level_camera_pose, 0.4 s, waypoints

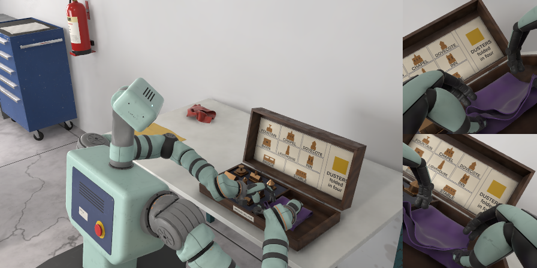R 272 896 1226, 9 84 53, 68 -44 59, 28, tips 13 19 104, 18 59 105, 3 60 105. L 210 898 1299, 54 84 1, -67 44 -59, 27, tips 12 -19 104, 18 -59 105, 3 -59 105. Base. Camera 953, -1 43 90, 100 3 0
R568724557509584553568456559028t500500500i500500500m500500500 L553724575554584501433544441027t500500500i500500500m500500500 B500500500

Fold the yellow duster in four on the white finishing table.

R565715553503589545571467562028t500501500m500499500 L547716572544590496428532438028
